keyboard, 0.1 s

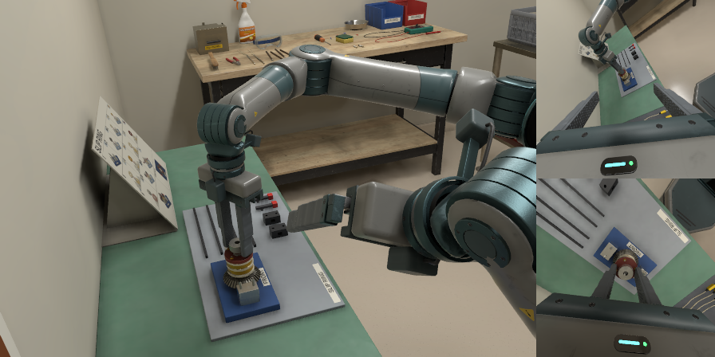R -109 564 792, -1 100 0, 73 0 -68, 42. L 69 337 479, -33 56 75, 91 40 11, 128. Base. Camera 685, -4 47 88, 100 8 0

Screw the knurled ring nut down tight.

R> x4
